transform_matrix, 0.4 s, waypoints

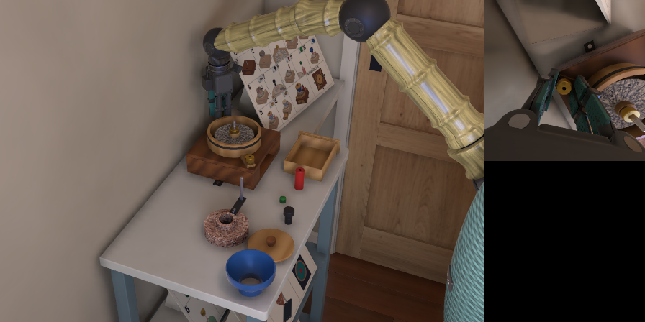R 829 -560 103, -1 0 -100, -57 82 0, 31. Camera 504 1055 1158, 13 -79 -60, -99 -16 0
matrix: -0.820 -0.572 -0.005 0.829 -0.572 0.820 0.000 -0.560 0.004 0.003 -1.000 0.103; gripper: 0.031

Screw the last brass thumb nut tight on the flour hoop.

matrix: -0.773 -0.635 -0.006 0.829 -0.635 0.773 -0.004 -0.560 0.007 0.001 -1.000 0.103; gripper: 0.037
